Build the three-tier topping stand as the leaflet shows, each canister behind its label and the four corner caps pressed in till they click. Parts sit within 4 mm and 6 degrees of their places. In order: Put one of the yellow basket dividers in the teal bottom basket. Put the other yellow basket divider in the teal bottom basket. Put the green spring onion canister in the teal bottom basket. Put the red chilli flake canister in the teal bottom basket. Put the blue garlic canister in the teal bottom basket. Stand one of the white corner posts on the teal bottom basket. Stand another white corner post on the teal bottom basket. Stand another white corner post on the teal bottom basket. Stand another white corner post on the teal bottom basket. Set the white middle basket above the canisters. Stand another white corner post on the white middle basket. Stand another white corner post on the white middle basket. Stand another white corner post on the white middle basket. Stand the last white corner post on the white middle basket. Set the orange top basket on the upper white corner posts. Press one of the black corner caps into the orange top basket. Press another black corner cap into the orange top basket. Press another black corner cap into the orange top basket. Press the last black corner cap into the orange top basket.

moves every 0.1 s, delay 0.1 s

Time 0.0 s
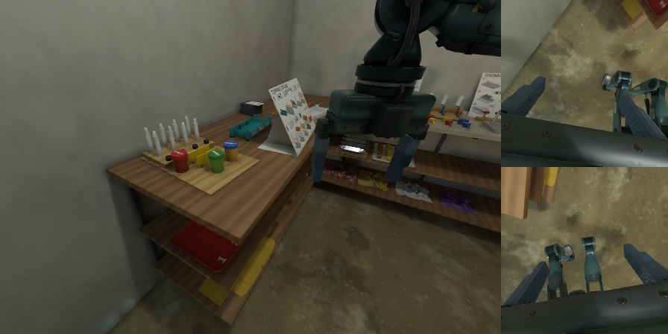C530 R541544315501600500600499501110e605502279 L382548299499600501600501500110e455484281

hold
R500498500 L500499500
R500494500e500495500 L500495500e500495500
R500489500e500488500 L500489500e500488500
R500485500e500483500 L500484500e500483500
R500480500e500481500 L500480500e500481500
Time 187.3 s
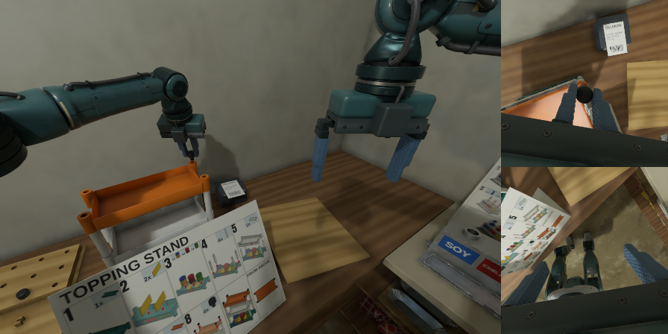C530 R541544315501600500600499501110e605503279 L455569383500595531600500501022e416522302

L500512500
L500511500
L500511500
L500511500
L500511500
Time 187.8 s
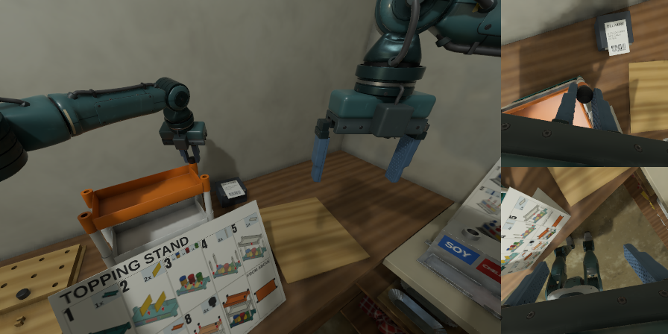C530 R541544315501600500600499501110e605503279 L455574384500595532600500501022e415524302

L500509500
L500503500
L500497500498500501500
L501496500
hold
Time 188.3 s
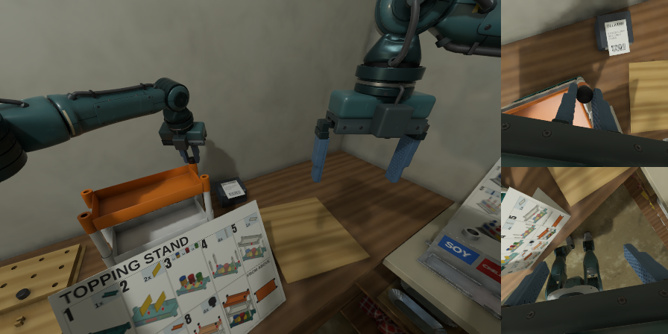C530 R541544315501600500600499501110e605503279 L455573383500595531600500501022e416523302

hold
hold
L499501500
L500503500500500500512
L500503500
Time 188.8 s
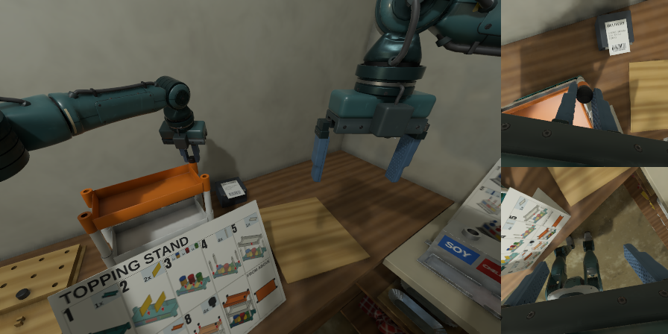C530 R541544315501600500600499501110e605503279 L455573383500595531600500501028e416524302

hold
hold
L500499500500500500512
L499489500
L497478499
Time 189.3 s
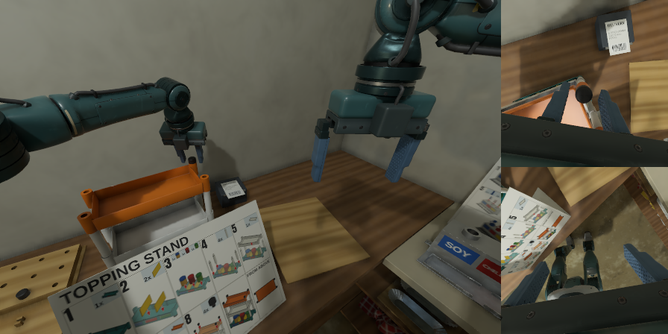C530 R541544315501600500600499501110e605503279 L455573383500595531600500501046e416524302

L484474495499499500500
L468477491e481488488
L457490488499498500500
L452503487498498499500
L450510486498498500500
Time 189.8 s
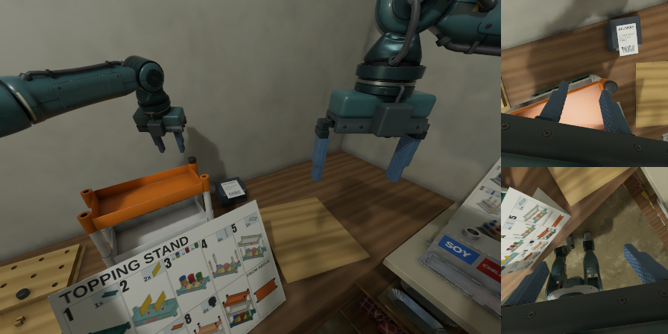C530 R541544315500600500600500501110e605503279 L437564378499596529600500504046e405520295

L450511486498498500500
L451512485498498500500e471506480
L452514483498498500500e472506478
L453516482498498500500e474508478
L454518482498498500500
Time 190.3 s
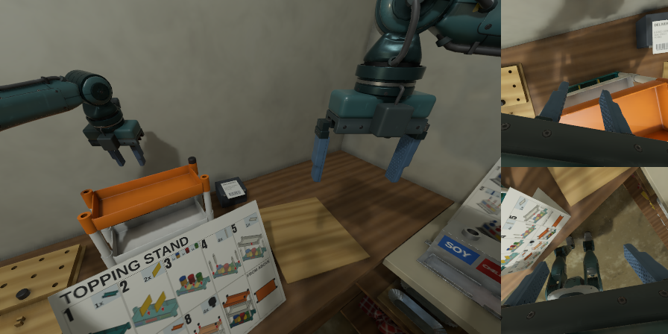C530 R541544315500600500600500501110e605503279 L411571369498597526600500507046e388525284

L456520481498498500500
L457522479498498500500
L459524478498498500500
L460526477
L462527477499498500500
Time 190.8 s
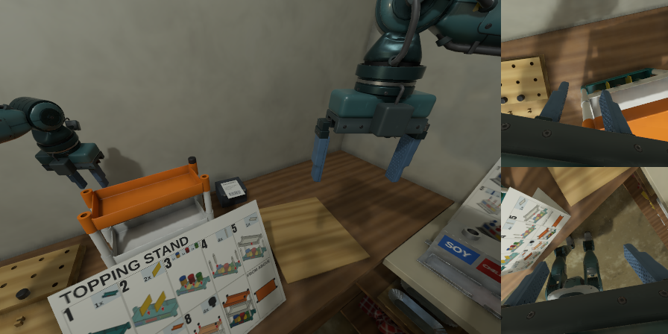C530 R541544315500600500600500501110e605503279 L387584358498597523599500510046e377532270

L464529476498498500500
L466531475498498500500e488509477
L468533474
L470533474499499500500
L470535473499498500500
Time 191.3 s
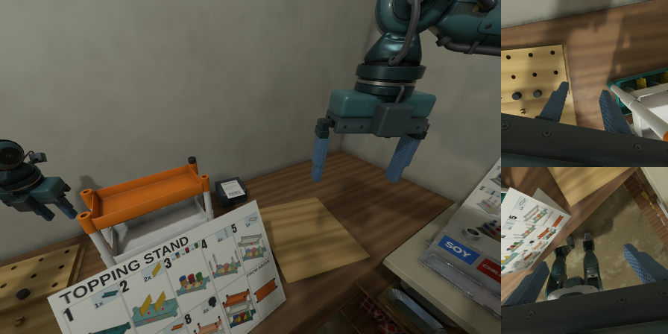C530 R541544315500600500600500501110e605503279 L371599345497598521599500513046e371537260

L470535473499498500500
L471535473498499499500
L471534473498499499500
L471534474499498500500
L474534475499498500500
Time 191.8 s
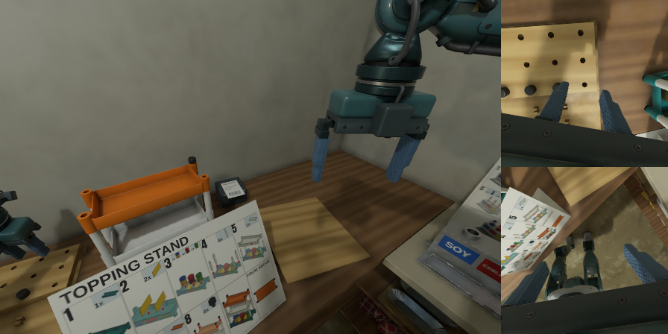C530 R541544315500600500600500501110e605503279 L353620329497598518599500517046e367544248

L476535478499498500500
L481535483
L488534489
L495529494
L498523498
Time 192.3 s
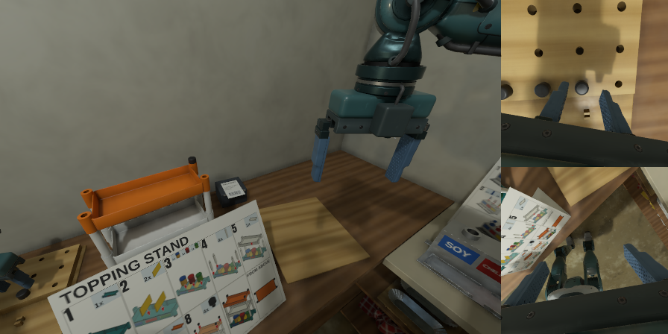C530 R541544315501600500600499501110e605503279 L344638321497598517598500518046e368547249

L500513500
hold
hold
hold
L499504500500500500492e501497504
L499508500499500500460
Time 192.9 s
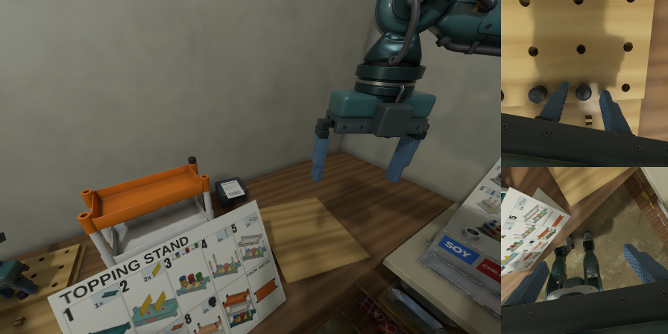C530 R541544315501600500600499501110e605503279 L344642320497598517598500519045e368548252

L499505501500500500460
hold
L500500500500500500500
L500498500
L500488500
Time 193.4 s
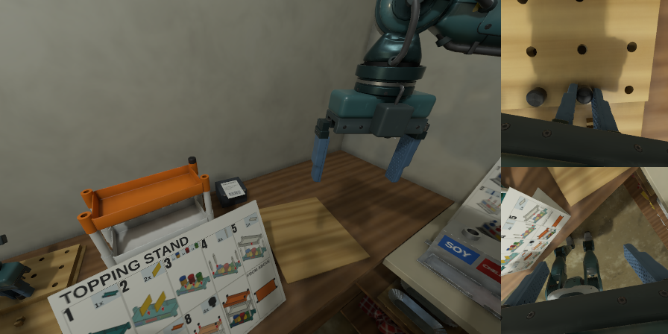C530 R541544315501600500600499501110e605503279 L344644321497598517598500518022e369548253

L500475500
L500461500
L500451500
L499446501
L500446501
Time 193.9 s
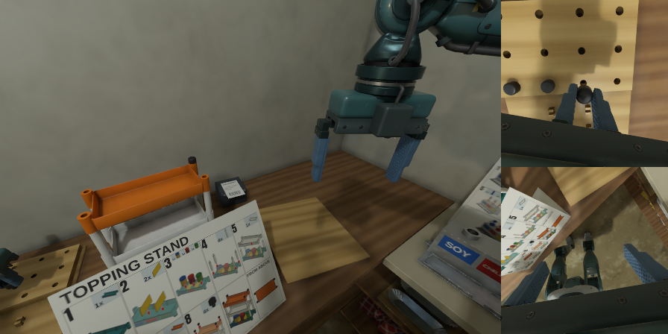C530 R541544315501600500600499501110e605503279 L344628321497598517598500518022e367545245

L504447502
L509447503
L516449506
L524454509
L532460512
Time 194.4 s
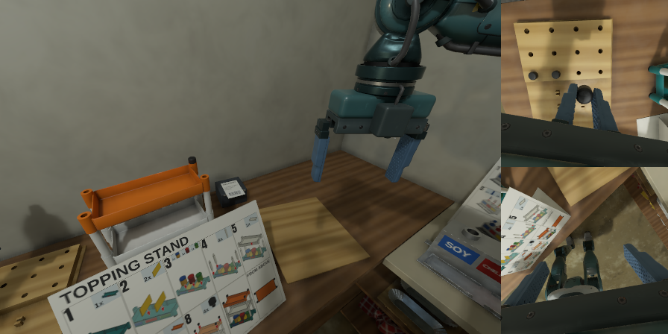C530 R541544315501600500600499501110e605503279 L349596323497598517598500518022e366542240

L538465513
L542469514500500500500
L544471515e505487517
L545473515500500500500e505485521
L544473515
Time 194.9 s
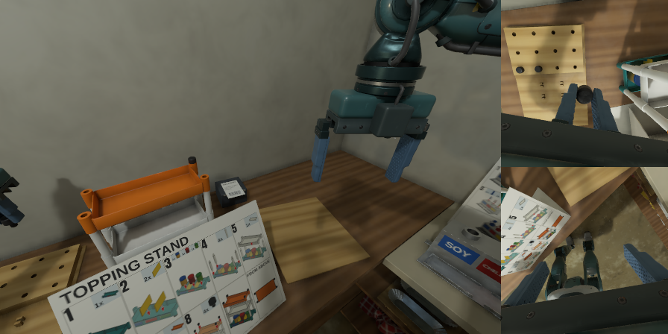C530 R541544315501600500600499501110e605503279 L371578330497598517598500518022e368537248

L546476515
L546478516
L548480516
L548483516
L549485517500500500500
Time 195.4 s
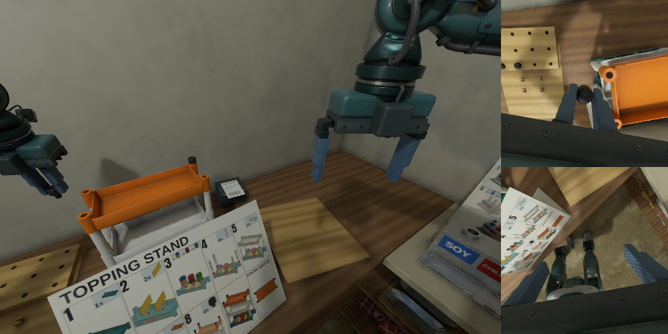C530 R541544315501600500600499501110e605503279 L396565339497599517598500518022e374529263

L549487517e520483530
L550490517e522483529
L550493517e524486529
L551496517e527488530
L551498517e529490529
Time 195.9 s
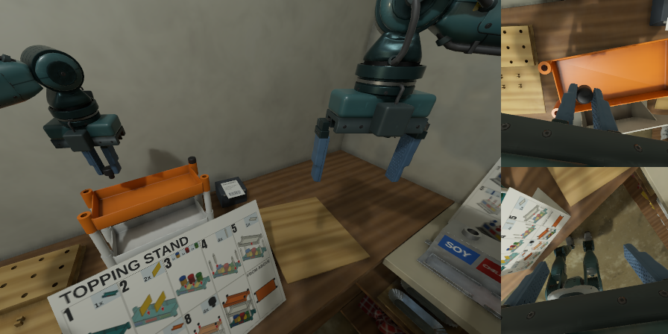C530 R541544315501600500600499501110e605503279 L424560348497599516598500518022e386521280

L551500517e532492529
L551502517e534494527
L551504517501500500500e537495526
L551506517e538497524
L549507517e539499522
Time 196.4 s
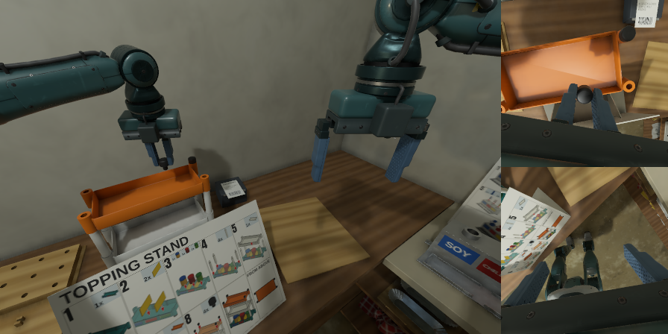C530 R541544315501600500600499501110e605503279 L452561358496599516598501519022e406518295

L543509515
L528515509
L513517504
L503512501
hold
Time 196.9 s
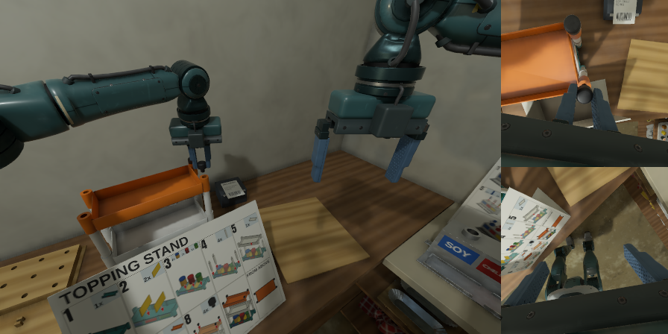C530 R541544315501600500600499501110e605503279 L468568363496599517598500519022e417521301

hold
L500500500
hold
L500502500
L500504499
L500508499
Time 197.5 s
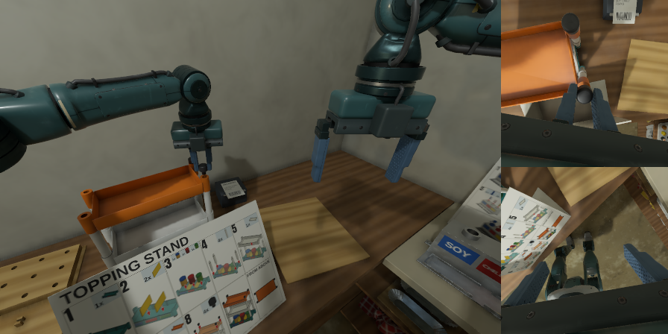C530 R541544315501600500600499501110e605503279 L468569363497599517598500518022e417521302

L500510500
L500511500
L500511500
L500512500
L500511500
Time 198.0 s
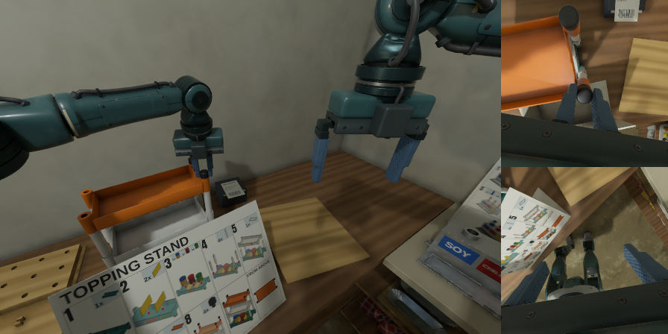C530 R541544315501600500600499501110e605503279 L468574363497598517598500519022e416523302

L499512500
L499510500
L500504500
L500498500
L500496500
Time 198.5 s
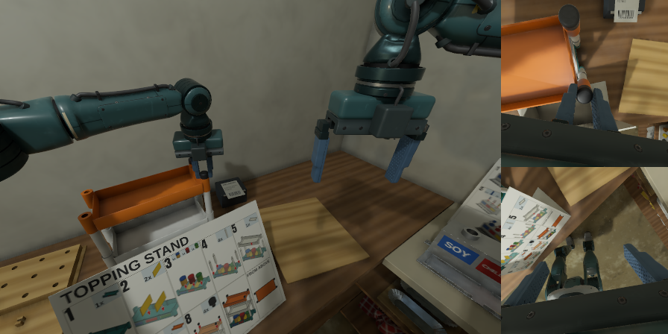C530 R541544315501600500600499501110e605503279 L468574363497598517598500519022e415524302

hold
hold
hold
hold
L500502500
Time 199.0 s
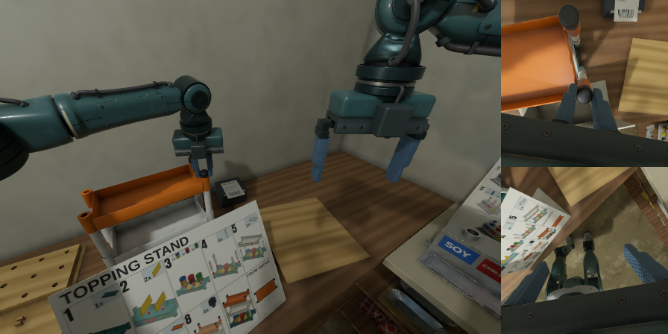C530 R541544315501600500600499501110e605503279 L468573363497599517598500519022e416523302

L500503500500500500512e500498499
L500503500
hold
hold
L499498500500500500512
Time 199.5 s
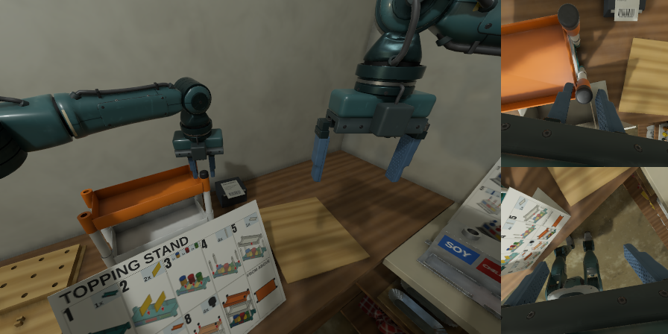C530 R541544315501600500600499501110e605503279 L468574363497599517598500519034e416523302

L498488499
L494478498
L477479492500498500500
L458487486500497500500
L448493483500497500500e459496476
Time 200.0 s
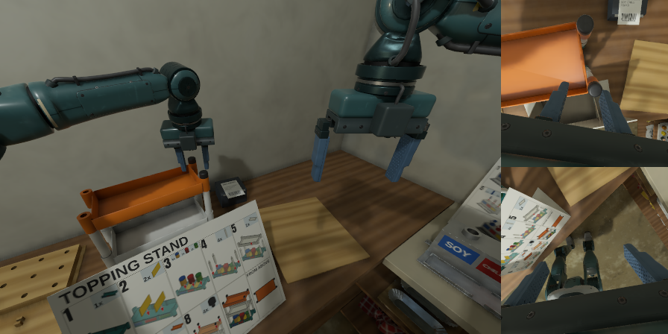C530 R541544315500600500600500501110e605503279 L461566361497599517598500520046e412520299

L447497481500496500500
L448498481500496501500
L448499482499496501500
L448500482499496500500
L447501482500496500500
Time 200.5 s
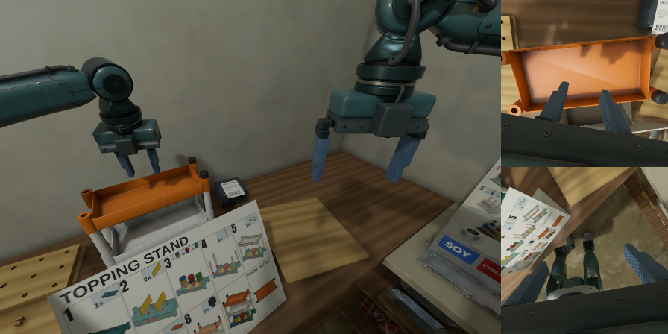C530 R541544315500600500600500501110e605503279 L429565349495598517596500528046e387523281

L447503482500496500500e472509467
L448506482499496500500e476509468
L449509482499496500500e478512468
L449512482499496500500
L450514482500497501500
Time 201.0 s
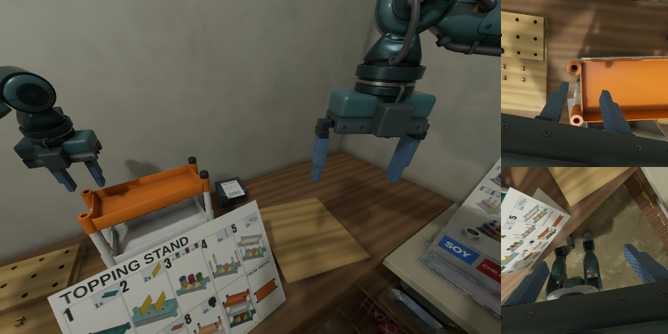C530 R541544315500600500600500501110e605503279 L401569339495599516594499535046e373530263

L450516482500497501500
L451517483500496500500
L451520484500496500500
L452523484500497500500
L453525484499497500500
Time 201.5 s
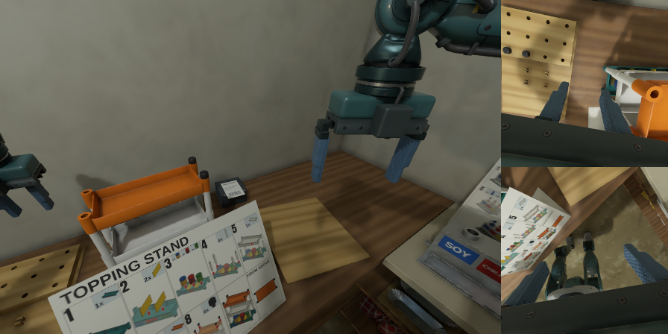C530 R541544315500600500600500501110e605503279 L374579330494598516591499540046e367538247

L454526484499496500500
L455527484500496501500
L455528484500497501500
L454528484500497500500
L455530484500496500500
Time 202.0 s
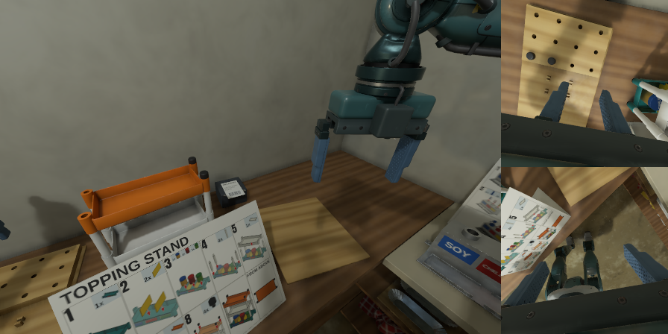C530 R541544315500600500600500501110e605503279 L348594321492599515589500546046e366543239

L459532485500496500500
L466534488500497500500
L474535491500498501500
L482536494
L487538495
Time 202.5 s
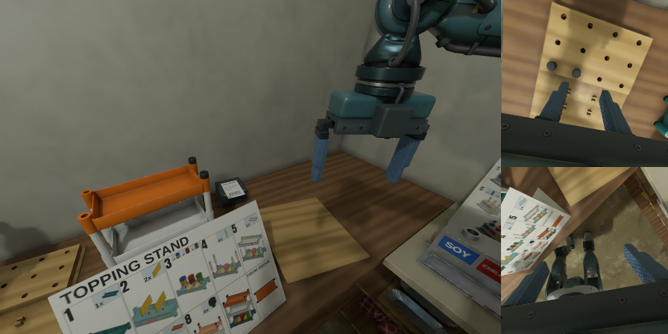C530 R541544315500600500600500501110e605503279 L331613314491599514586500551046e366544239

L492539497
L496540499
L499540500e502503517
L500539500e503504519
L500533500501500500500
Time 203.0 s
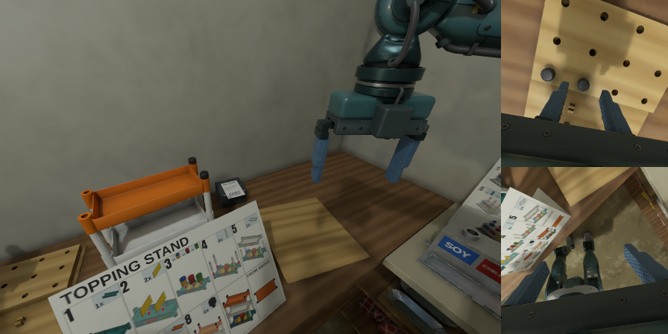C530 R541544315501600500600499501110e605503279 L329635314491599514586501551046e367547248

L500525500
L500514499
L501505500
hold
hold
L500503499500500499491
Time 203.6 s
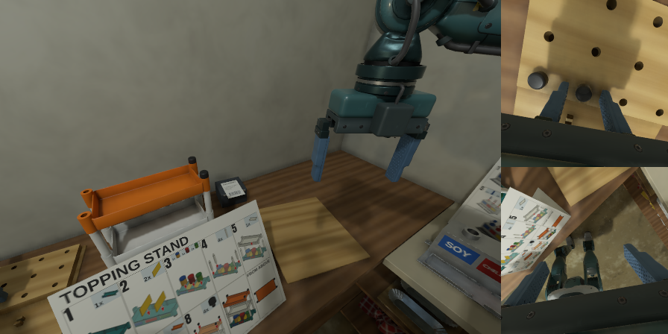C530 R541544315501600500600500501110e605503279 L329642314491598515586500551046e368548251

L500506499500500499460
L500505500499500500460
L500501500499500500466
L500500500500500500500
hold
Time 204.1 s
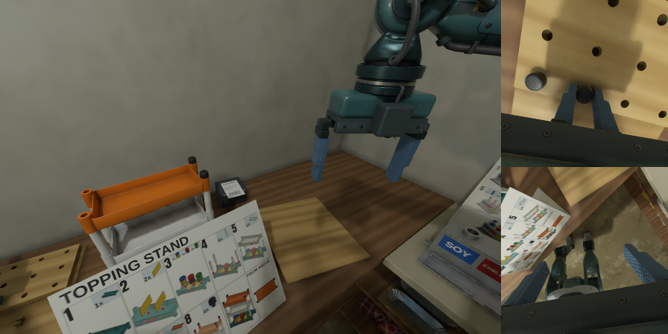C530 R541544315501600500600499501110e605503279 L329644313492599514586500551022e369549252

hold
L500498499
L500488500
L501475501
L505462502
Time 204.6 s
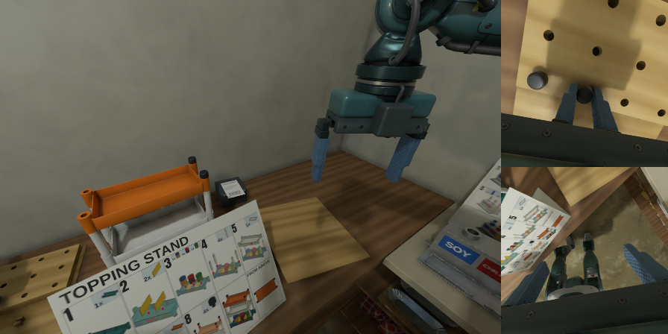C530 R541544315501600500600499501110e605503279 L329640313492599515586500551022e368547249

L511453505
L519452509
L527456513
L533461516
L537464517
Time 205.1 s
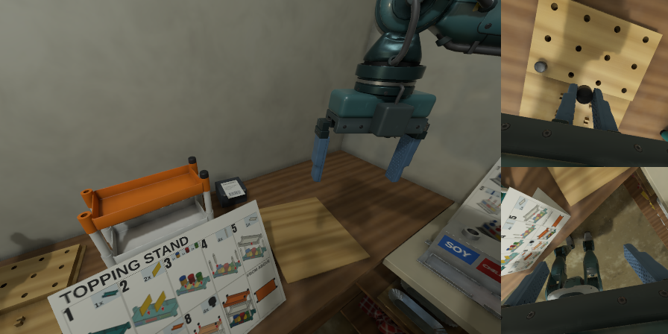C530 R541544315501600500600499501110e605503279 L339616318492599515586500551022e366544240

L538465517500500500500
L539465518
L539466518
L539466518
L538466517
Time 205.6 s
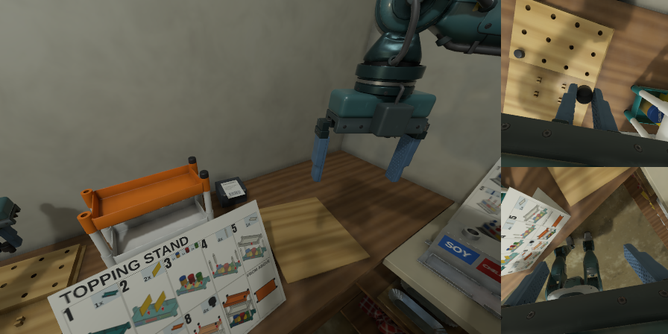C530 R541544315501600500600499501110e605503279 L360597328492599515586500551022e367541245

L538466517500500500500
L539466518e507485523
L539466518
L538465517
L538466517
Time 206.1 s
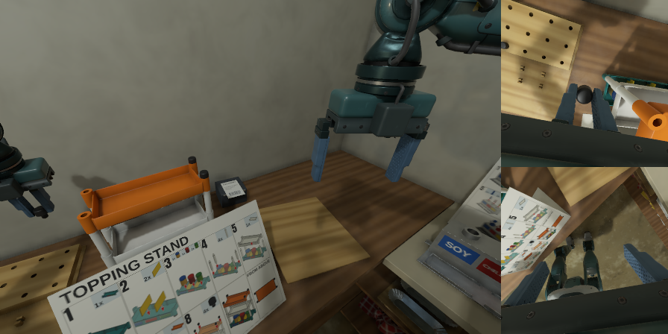C530 R541544315501600500600499501110e605503279 L381578337492599515586500551022e371534258

L537467518
L535472516
L525490511
L514507506
L505510503500500500500
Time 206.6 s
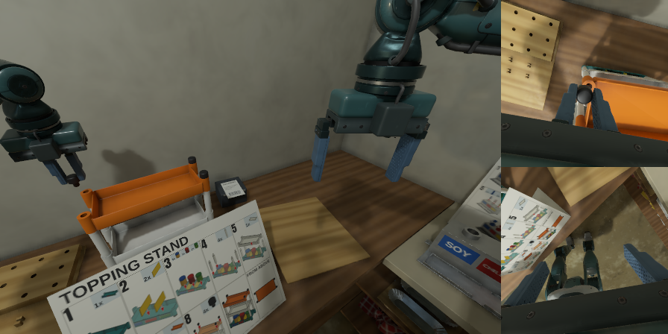C530 R541544315501600500600499501110e605503279 L398566345492599515586500551022e376529269

hold
hold
hold
L499503500
L499506501
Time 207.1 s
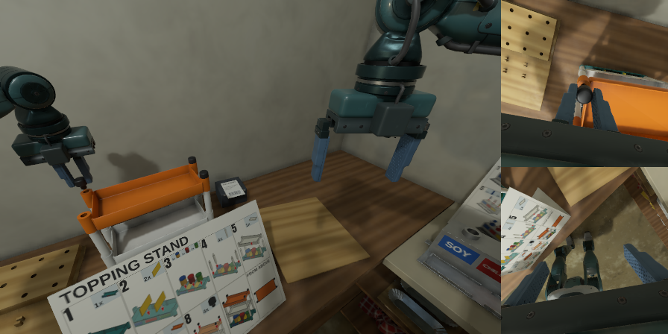C530 R541544315501600500600499501110e605503279 L399568346492599515586500551022e377529269

L500508501501500501500
L500510500
L500511500500500500500
L500511500
L500511500
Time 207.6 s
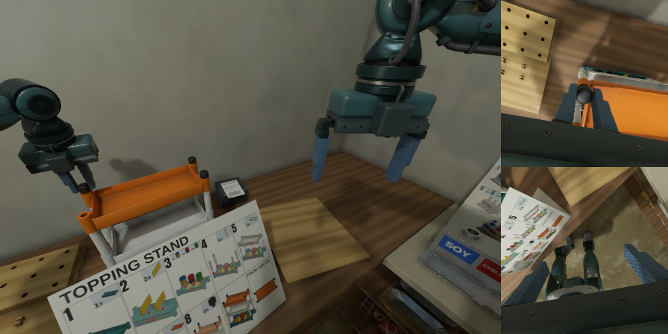C530 R541544315501600500600499501110e605503279 L399573346491598515586500551022e376531269

L500511500
L500511500
L500510500
L500504500e501497501
L500498500
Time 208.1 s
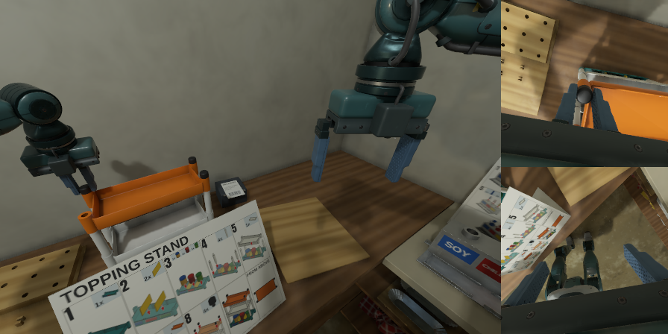C530 R541544315500600500600500501110e605503279 L399574346491598516586500551022e376531269

L500497500
hold
hold
L500498500
hold
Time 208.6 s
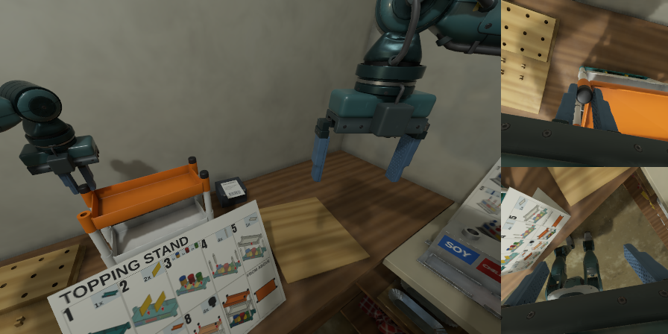C530 R541544315501600500600499501110e605503279 L399573346491598515586500551022e376530269

hold
L500501500
L500503500500500500512
L500503500
hold
hold
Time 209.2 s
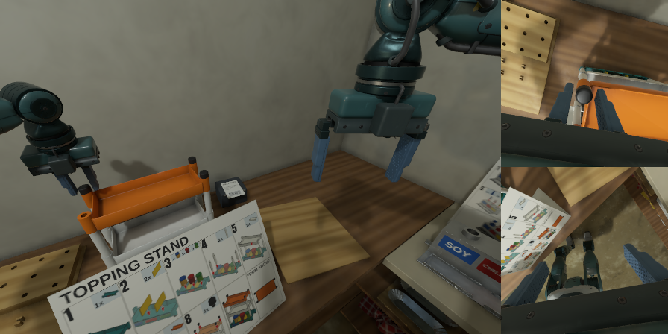C530 R541544315501600500600499501110e605503279 L399574346491598515586500551034e376530269

L500498499500500499512
L499489499
L494480498500499500500
L479485490501497501500
L462495482502495502500
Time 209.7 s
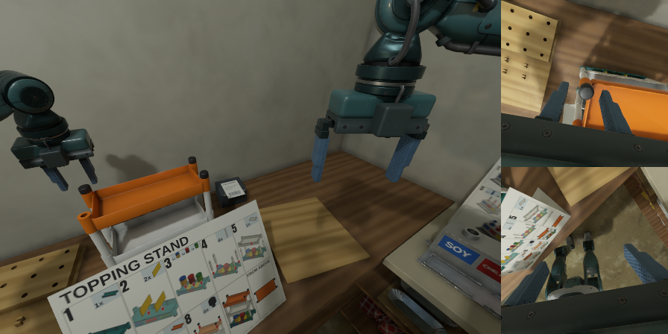C530 R541544315500600500600500501110e605503279 L394568344491598515585500552046e375530266

L453505479502495502500
L452511478501495501500
L454516478501494501500
L455518479502494502500
L456520479502495502500
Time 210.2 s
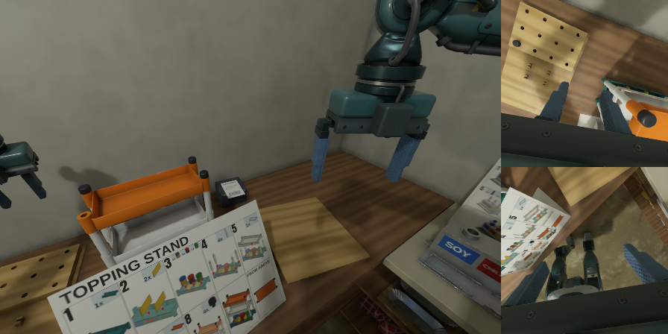C530 R541544315500600500600500501110e605503279 L372573333487598517580500560046e369536253

L456523479501495501500
L457526480501495501500
L459529481501495502500
L460531482501495502500
L462532483502495501500
